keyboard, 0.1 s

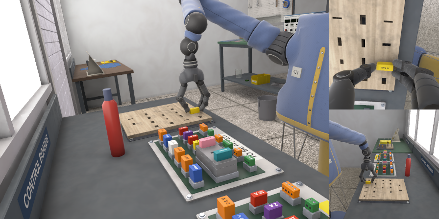R 94 342 1088, 0 100 0, 95 0 31, 41, tips 0 -32 177, 15 32 178, -15 32 178. Base. Camera 1330, -3 30 95, 99 11 0

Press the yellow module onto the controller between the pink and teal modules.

> x17 thumb 0 1 0 index 0 3 0 middle 0 -1 0
